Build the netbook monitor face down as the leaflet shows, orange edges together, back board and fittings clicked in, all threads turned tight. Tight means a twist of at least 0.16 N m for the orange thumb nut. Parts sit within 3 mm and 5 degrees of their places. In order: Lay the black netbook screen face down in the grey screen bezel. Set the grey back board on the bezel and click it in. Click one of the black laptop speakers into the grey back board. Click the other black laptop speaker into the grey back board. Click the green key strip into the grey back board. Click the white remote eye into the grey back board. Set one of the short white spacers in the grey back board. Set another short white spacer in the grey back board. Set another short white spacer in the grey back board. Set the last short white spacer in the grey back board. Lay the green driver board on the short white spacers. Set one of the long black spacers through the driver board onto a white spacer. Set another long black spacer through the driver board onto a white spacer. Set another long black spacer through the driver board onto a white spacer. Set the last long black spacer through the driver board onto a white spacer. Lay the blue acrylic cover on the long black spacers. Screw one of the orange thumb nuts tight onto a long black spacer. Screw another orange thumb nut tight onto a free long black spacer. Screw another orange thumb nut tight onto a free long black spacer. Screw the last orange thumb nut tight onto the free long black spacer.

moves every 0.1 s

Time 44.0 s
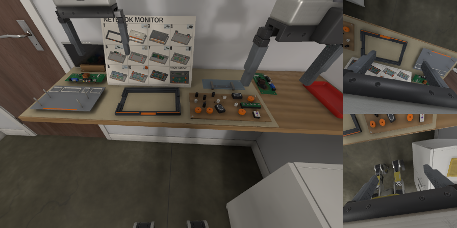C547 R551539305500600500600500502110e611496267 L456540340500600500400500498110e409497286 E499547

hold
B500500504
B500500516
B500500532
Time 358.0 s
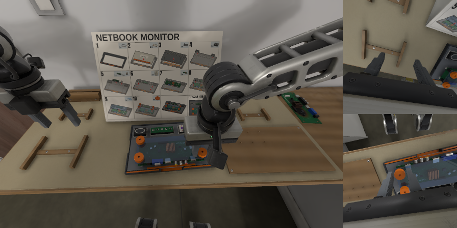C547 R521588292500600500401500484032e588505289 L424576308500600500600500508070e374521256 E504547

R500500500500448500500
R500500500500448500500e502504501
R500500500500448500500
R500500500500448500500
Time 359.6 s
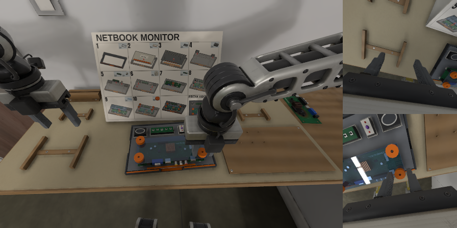C547 R521588292499600500599500510032e591513290 L424577308500600500600500508070e374521256 E504547

R500500500500475499500
R500500500500489500500
hold
R500500500
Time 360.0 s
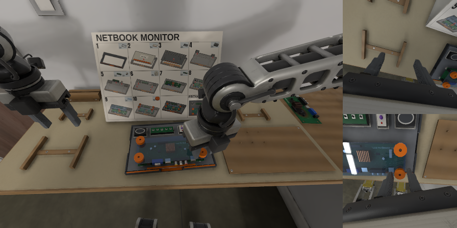C547 R521588292500600500595500532032e591514291 L424576308500600500600500508070e374521256 E504547

R500500500500500500468
hold
hold
hold
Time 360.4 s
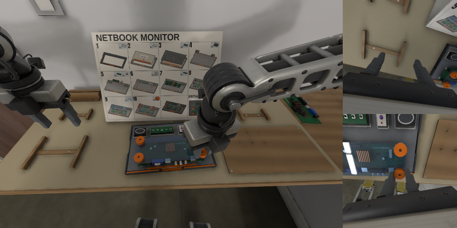C547 R521588292500600500595500533024e591514291 L424577308500600500600500508070e374521256 E504547

R500501500500504500500
R500504500500512500500e499497500
R500505500500519500500
R500506500500525500500
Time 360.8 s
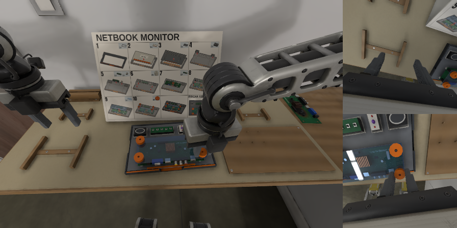C547 R521588292500600500599500513024e590513291 L424576308500600500600500508070e374521256 E504547

R500506500500533500500
R500506500500542500500
R500506500500548500500
R500506500500550500500e498498501
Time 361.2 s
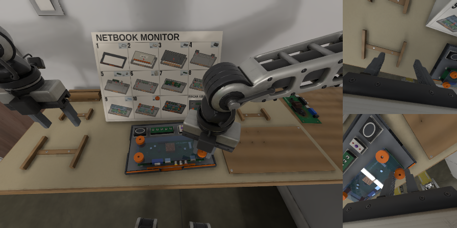C547 R521588292500600500588500452024e590513291 L424576308500600500600500508070e374521256 E504547

R500506500500551500500e498498501
R500506500500551500500e499499501
R500506500500551500500e499499501
R500506500500551500500e500497500
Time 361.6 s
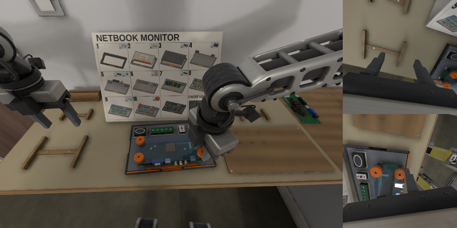C547 R521588292500600500532500405024e589511291 L424577308500600500600500508070e374521256 E504547

R500506500500551500500e500497500
R500505500500550500500
R501505500500550500500
R501505500500551500500
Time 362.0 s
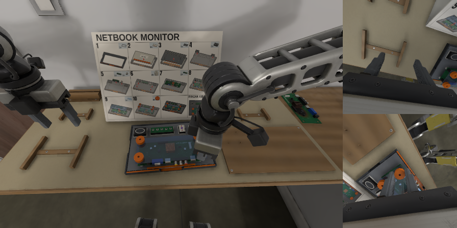C547 R521588293500600500459500409024e589509290 L424576308500600500600500508070e374521256 E504547

R500505499500551500500
R500505499500551500500e498495500
R500505499500546500500
R500505499500537500500
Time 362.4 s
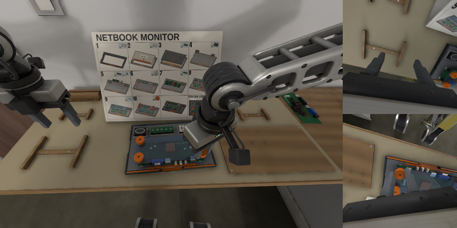C547 R521588293500600500410500456024e588507290 L424576308500600500600500508070e374521256 E504547

R500505499500525500500
R500505499500512500500
hold
hold
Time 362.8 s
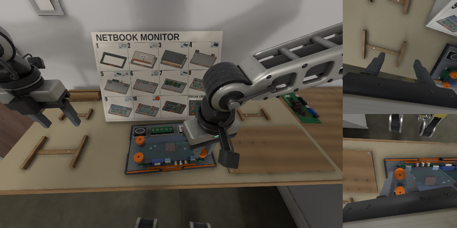C547 R521588293500600500404500471024e588507290 L424576308500600500600500508070e374521256 E504547

R500505499500509500500
R500505499500518500500
R500505499500526500500
R500505499500531500500
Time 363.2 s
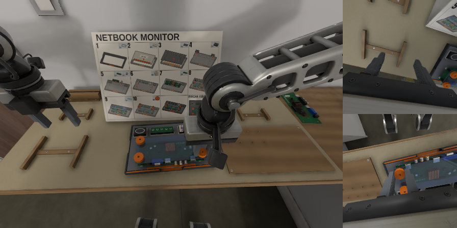C547 R521588293500600500400500499024e588507290 L424576308500600500600500508070e374521256 E504547

R500505499500529500500e497497501
R500505499500523500500
R500505499499514500500
hold
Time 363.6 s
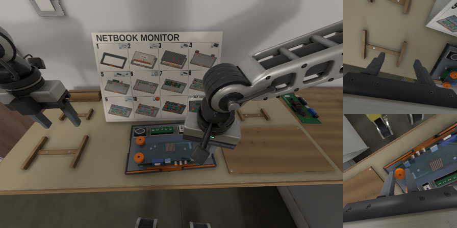C547 R521588293500600501403500525024e588506290 L424577308500600500600500508070e374521256 E504547

hold
R500502499
R500500499500501500510
R500499499500501500509
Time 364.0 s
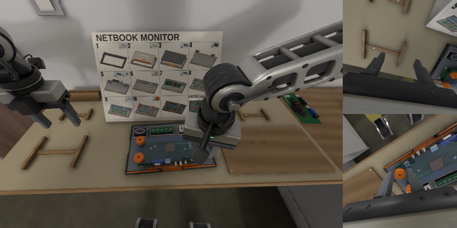C547 R521588292500600501403500525034e588505289 L424577308500600500600500508070e374521256 E504547

hold
hold
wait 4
R500501500
hold
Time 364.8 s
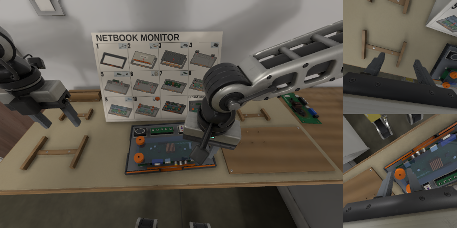C547 R521588292500600500403500526033e588505289 L424577308500600500600500508070e374521256 E504547

R500501500
R500501500
hold
hold
R500497500
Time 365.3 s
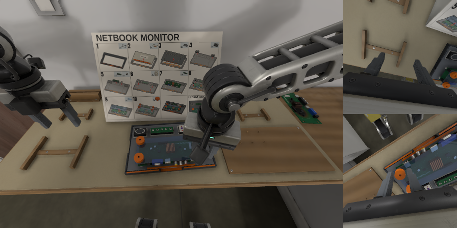C547 R521588292500600500403500526033e588506289 L424577308500600500600500508070e374521256 E504547

R501493501
R507487502
R514484504500500500510
R525482508
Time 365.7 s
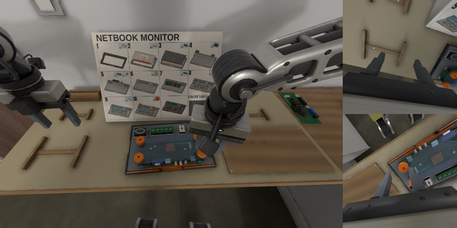C547 R525582294500600501403500526043e592504286 L424577308500600500600500508070e374521256 E504547

R535483511500500500517
R542484513
R545485514499500500509
R542486513e530504469
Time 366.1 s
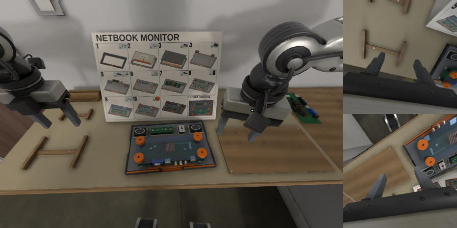C547 R543575299499600500403500526068e607505274 L424577308500600500600500508070e374521256 E504547

R537488511
R527491509
R517495506
R508498503
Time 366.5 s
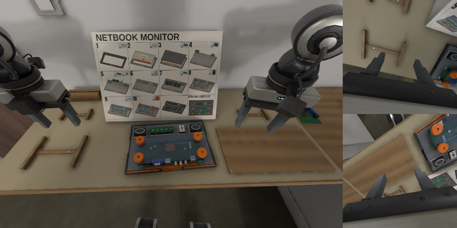C547 R554572302500600500403500526068e615506265 L424576308500600500600500508070e374521256 E504547

R502500500501500499503
R500500500
R500500500500500500500
hold
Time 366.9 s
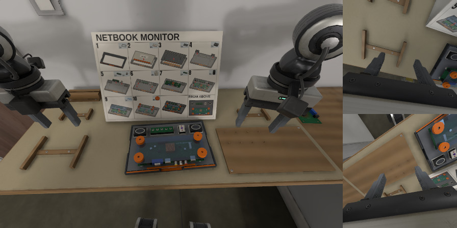C547 R554572302500600500403500526071e615506265 L424576308500600500600500508070e374521256 E504547

hold
hold
hold
hold
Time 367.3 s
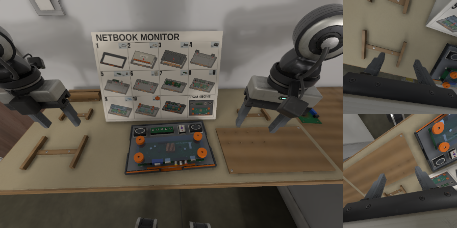C547 R554572302500600500403500526071e615507265 L424576308500600500600500508070e374521256 E504547

hold
hold
hold
hold
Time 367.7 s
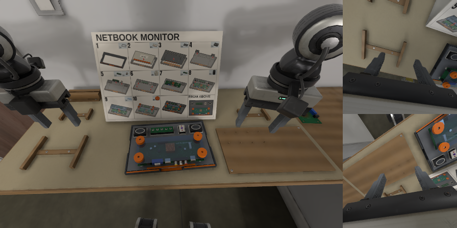C547 R554572302500600500403500526071e615507265 L424576308500600500600500508070e374521256 E504547

done
